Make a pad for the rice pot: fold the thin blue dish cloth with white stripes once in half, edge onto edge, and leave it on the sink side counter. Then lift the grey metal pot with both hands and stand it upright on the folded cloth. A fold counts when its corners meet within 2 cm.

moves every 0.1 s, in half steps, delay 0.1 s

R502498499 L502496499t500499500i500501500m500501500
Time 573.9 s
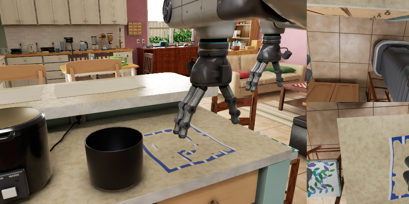C517 R603546462500600500409500458126t500425646i512574647m488574647e699501454 L531546371500600500591500542126t500575645i512426647m488426647e548488278

R498502501498506501500t500506500i500494500m500494500 L500502508500494500500t500494500i500506500m500506500
R489508503495516505500t500512500i500489500m500489500 L493508523500482500500t500488500i500512500m500512500
R477518508490528507500t500511500i500489500m500489500 L484518541500470500500t500488500i500512500m500512500
R468524512487536509500t500509499i500490499m500490499 L478524556499460502500t500490500i500511500m500511500
R459530513485542510500t500507500i500489500m500489500 L473530567499454502500t500493500i500511500m500511500
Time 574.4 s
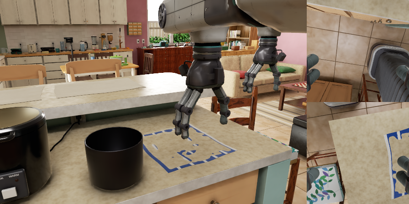C517 R598549464495600494403494476106t500438646i512561647m488561647e696504453 L527549379500600499581500559105t500562646i512440647m488440647e543488286

R456532515484546512500t500506500i500489500m500489500 L471532573500448500500t500495500i500511500m500511500e471484581
R454534514484548512500t500506500i500488500m500488500 L468534576500446500500t500495500i500511500m500511500e479472590
R454534516482550514500t500506500i500489500m500489500 L469532581501446502500t500494500i500511500m500511500e487466598
R452534516482548514500t500507500i500489500m500489500 L468534582501446502500t500493500i500511500m500511500
R452536516484548512500t500508500i500488500m500488500 L466536582501446502500t500492500i500512500m500512500
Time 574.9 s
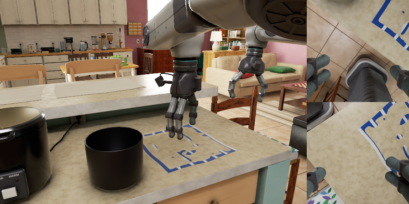C517 R585559468480597483403484520080t500447646i512544647m488544647e690512452 L518559399500600498544501590080t500553646i512456647m488456647e538482309

R449536512484548512500t500509500i500488500m500488500e470524487 L466536584502446501500t500491500i500512500m500512500
R448538514484550512500t500509500i500488500m500488500 L465538588502446501500t500491500i500512500m500512500
R448540514484548514500t500509500i500488500m500488500 L465540588501448502500t500491500i500511500m500511500
R446546516482550514500t500509500i500495500m500495500 L461544593501446502500t500491500i500506500m500506500
R443550517482548514500t500511500i500495500m500495500 L461546595501446502500t500489500i500505500m500505500e496552615
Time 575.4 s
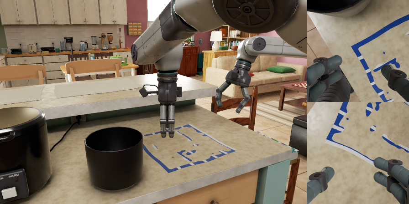C517 R570570472462591481424481562051t500460646i512528647m488528647e683519450 L508571422501600498498502600051t500540646i512472647m488472647e538482338

R444552515484548512500t500512500 L461552595501446502500t500488500e498568616
R446558514487544511500t500503499i500495499m500495499 L463556587501450502500t500496499i500505499m500505499
R453558512487540511500t500512496i500489497m500489497 L467556580501456502500t500487496i500511497m500511497
R467558507489530509500t500504500i500500499m500500499 L476554562501468502500t500498500i500501500m500501500
R481552503495520505500t500508499i500497499m500497499 L487550538502480501500t500491498i500503499m500503499
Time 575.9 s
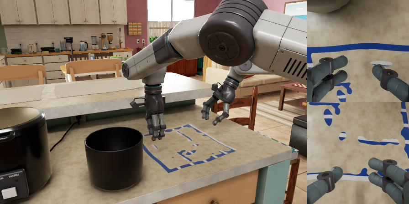C517 R555586477448584486454486587029t500475644i512520645m488520645e674530443 L499587444501600497457503590028t500525644i512480645m488480645e540499364

R494536500499510504500t500499502i500505502m500505502 L495534519502490501500t500502501i500494501m500494501
R501514496i500504501m500504501 Lt500501501
L502498499501500502500
R507494498500500500500t500499500
R507496498
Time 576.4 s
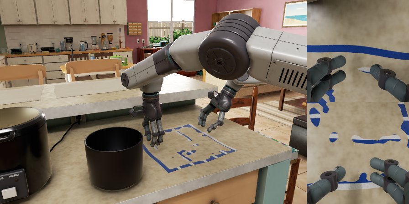C517 R554591477446583488458486590035t500474646i512525646m488525646e673532442 L498591447501600498453502588034t500526646i512475646m488475646e540503367

L502496499
hold
hold
R508492494e495492496 L505492497
R510492494 L507490496
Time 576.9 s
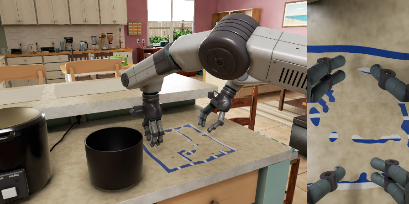C517 R554591477447584487458486590035t500474645i512526646m488526646e673532442 L498591447501600498453502589035t500526646i512475646m488475646e540503367

hold
hold
hold
R501516498 L498518501
R500536500 L495538503
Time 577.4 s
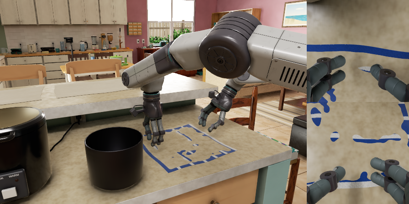C517 R554591477446584487458486590035t500474645i512526646m488526646e673531443 L498591447501600498453502588035t500526646i512475646m488475646e540503367

R501544498 L498544501
R502532499 L502530499
R507516498502502501500 L507516496502500501500
R507508496 L506508493
L505504495
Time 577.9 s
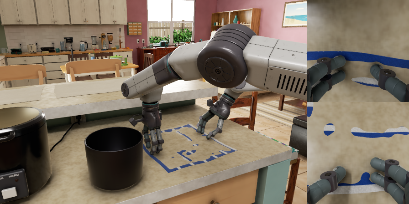C517 R553599477446584488458486590034t500475645i512526646m488526646e670536439 L497600447501600499453501588035t500526645i512475646m488475646e540508369

hold
R507504498t500497501
hold
Lt500501500
R509504498501500498500t500496501 L505502495
R518504501502498492500 L517502499496500499500
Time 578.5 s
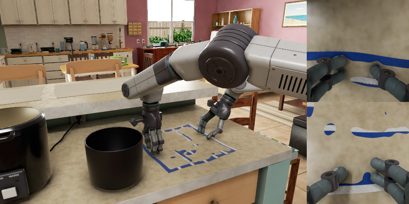C517 R553599477446583488459486590033t500476645i512526646m488526646e670536439 L497600447500600500453501588034t500526645i512474646m488475646e540508369

R530506504504498485500t500495502 L530502504i500500501
R543510508507498477500t500494502 L545504509496502499500t500501501
R553512511508500471500 L555504511
R560516515511500470500t500493502 L561504513
R564518516511500468500t500492502 L565504514
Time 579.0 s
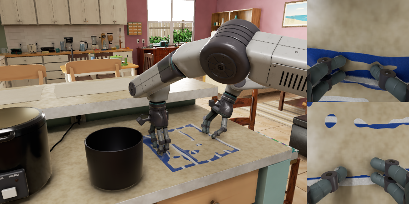C517 R560600478459590490456490589033t500476644i512526646m488526646e669534438 L505600449501600498454502589034t500526645i512475647m488475646e541506370

R565520519510500465500t500491503 L567504515i500499500
R566518517509500467500 L565506514
R567516515509500467500t500490503m500500501 L563506514
R564514516509500469500t500490503 L561506513t500502501
R554512513508500473500t500490503 L551504510
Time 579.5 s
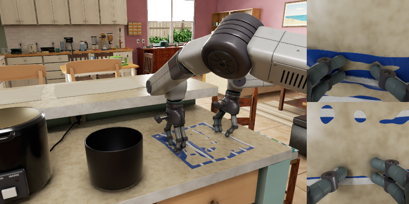C517 R576600483488599498454496589033t500475645i512526646m488525646e668531438 L522600454500600498454502589035t500526645i512475647m488475646e542504370

R543510510508500479500t500490503 L540504505
R528508504 L525504501
Rt500493502
hold
L505504497
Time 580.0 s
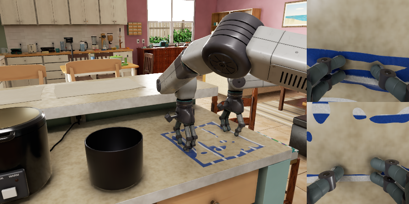C517 R583600485499600501454499589038t500470646i512526646m488525647e668530438 L528600455501600498454502589035t500527646i512474647m488475646e542504370

Rt500496501 Le494524500
Rt500498501
Rt500499501
Rt500501500i500499500m500498500 Lt500499501i500502500m500501501
R504508499t500507499i500496500m500494500 Lt500495500i500505500m500504500
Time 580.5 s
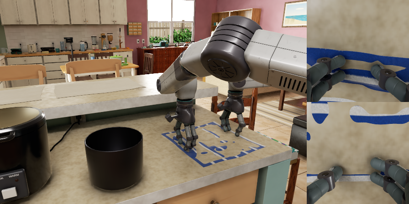C517 R583600485500600501454499589039t500469647i512526646m488525647e668530438 L529600455501600498454502589035t500527646i512475647m488475646e541505370

R504506499t500508499 Lt500494500m500505500
R504504499t500507499i500496500m500494500 Lt500494500i500505500m500505500
Rt500507499i500496500m500495500 Lt500494500i500505500m500505500
Rt500506500i500496500m500495500 Lt500495500i500505500m500505500
R505502497500500500500i500496500m500495500 Lt500495500i500505500m500505500
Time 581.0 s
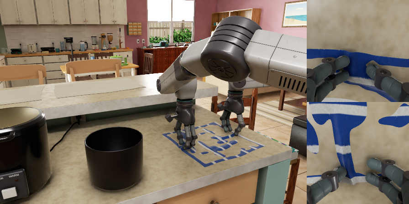C517 R583600485500600502454498589025t500477645i512520646m488517647e669530439 L529600456501600498454502589020t500519645i512482647m488482647e541505370

Rt500505500i500496500m500495500 Lt500495500i500506500m500505500
Rt500506500i500496500m500495500 Lt500496500i500506500m500505500
Rt500506500i500496500m500495500 Lt500496500i500506500m500505500
Rt500506500i500496500m500495500 Lt500496501i500506500m500505500
R504504499t500506500i500496500m500495500 Lt500496501i500505500m500505500
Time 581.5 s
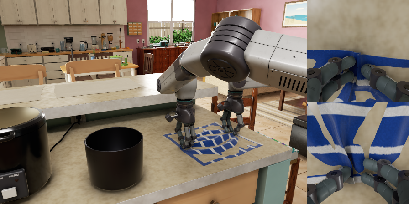C517 R583600485500600501454499589012t500483646i512514646m488510647e668530438 L529600455501600498454502589006t500512645i512490647m488489647e541505370

Rt500506500i500496500m500495500 L501504496t500496501i500505500m500505500
Rt500506500i500496500m500495500 Lt500495500i500506500m500505500
Rt500506500i500496500m500495500 Lt500495500i500506500m500505500
R505502497t500506500i500495500m500495500 Lt500499500i500506500m500506500
Rt500506500i500495500m500495500 Li500504499m500506499
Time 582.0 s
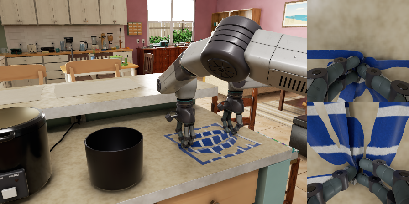C517 R583600485500600501454499589000t500490646i512509646m488504647e668530438 L529600455501600498454502589000t500508646i512494648m488494648e541505370

R504504499t500507499i500495500 Lt500494498i500505498m500504498
Rt500503499i500495500m500498499 L501504498t500489495i500509496m500507496
Ri500495500 Lt500484493i500512494m500510495
R505504497t500506498i500498499m500496498 Lm500511495
Rt500511496i500496497m500492497 Lt500485493i500512494
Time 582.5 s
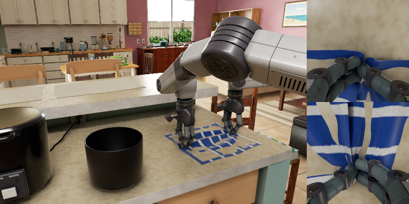C517 R583600485500600501454499589000t500490647i512504647m488504647e668530438 L529600455501600498454502589000t500508646i512496647m488496647e541506370

Rt500515493i500492495m500488495
Rt500517492i500491495m500486494 L501504496
hold
R505502497
Rm500487494
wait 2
R504484499 L501486496
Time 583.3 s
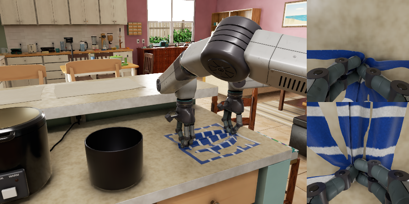C517 R583600485500600502454499589000t500492647i512503646m488504647e668530438 L528600455501600498454502589000t500508646i512496647m488496647e541505370

R504464501501500502500 L500466500500500500500
R503442505508500508500 L498442508509500507500m500510495
R505432512516502517500 L499430512520502512500
R502422521522504525500 L495422524528504518500
R493422531523504527500e551462531 L488422534532504519500
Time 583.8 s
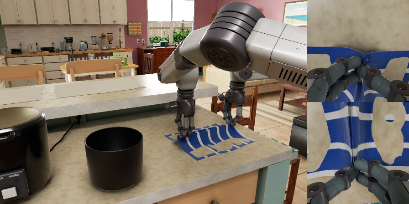C517 R582586488489599512456485588000t500492646i512503646m488504647e680522448 L527586459494599510456489589000t500507646i512496647m488496647e541496364

R486428544523502527500e532468518 L480428548532502519500
R478436554523502527500e520480510 L474436561530502519500
R476442564523504527500e513492506 L471442573530504519500
R475448568521504527500e500498500 L472450575528504518500
R475454574520502524500e487504494 L469454579526502518500e510522532
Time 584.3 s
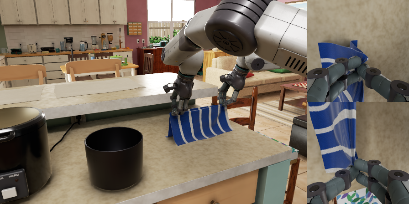C517 R576571501469590530464459584000t500492646i512503645m488504648e686517451 L520571474480592534462461584000t500507646i512496647m488496647e542492363

R475460572519502522500e477508487 L471460579525502515500e504542537
R476468564517502519500 L473470573521502512500e497560532
R478474556514502516500 L476474564520502512500
R484482541511502512500 L481484545514502508500
R492486529508502508500 L493486525509502507500e497548518
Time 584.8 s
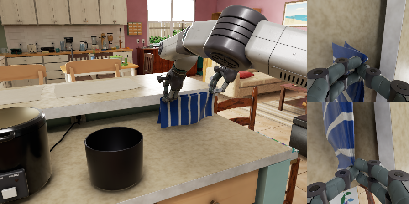C517 R569563520456578543474443578000t500493646i512503645m488504648e682518448 L512563494471581551469441575000t500507646i512496647m488496646e543500370

R498492514505500505500
hold
hold
R507496496
hold
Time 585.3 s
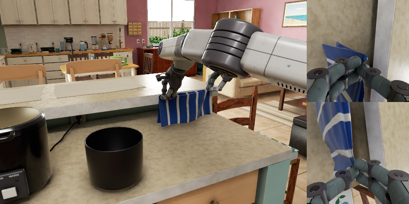C517 R567562523453576545476440576000t500493646i512503645m488504648e679519447 L512563496469579553471439574000t500507646i512496647m488496646e542505371

L502496499
hold
hold
hold
hold
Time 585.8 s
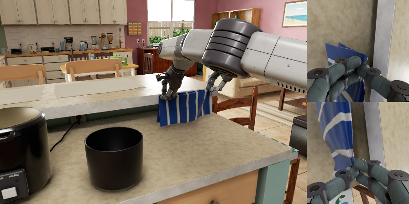C517 R567562523453576545476440576000t500493646i512503645m488504648e679519447 L511563496469579553470439574000t500507646i512496647m488496646e542505371

hold
hold
hold
hold
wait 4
R511512482502500499500 L509512484504500501500
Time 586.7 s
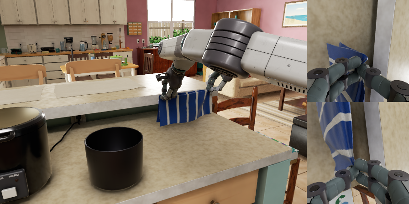C517 R567562523453576545476440576000t500493646i512503645m488504648e679519447 L512563496469579553471439574000t500507646i512496647m488496646e542505371

R518530466502502499500 L518530468
R526548453503502497500 L523542457504500501500
R530554446505502497500e541510524 L526548451
R531562440505502497500 L527556447502500499500e478510467
R530560440505502497500 L529558448502500499500e480512467
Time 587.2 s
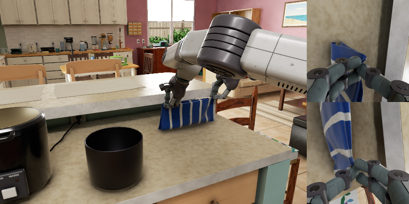C517 R572573513456575549476438574000t500493646i512503645m488504648e691521454 L516573487469577555471437572000t500507646i512496647m488496646e537504361

R529562442503502497500 L528560446
R527556441505502497500e509514507 L530554444502502501500e490494476
R531560440505502497500e519524507 L530556438e495486480
R530554438505502497500e515528506 L530552438502500499500
R532554438503502497500e513530506 L530554438
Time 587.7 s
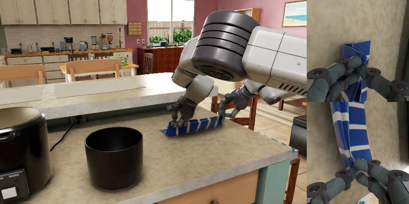C517 R579589497459574553475435572000t500493646i512503645m488504648e698526457 L523589472470576557471435571000t500507646i512496647m488496646e533502353

R526540445503502497500e508520502 L528542446
R523532455503502497500e504516501 L524532453500500500500
R518522466e500512500 L518520466
R512510480 L511510482
R506500493500500500500
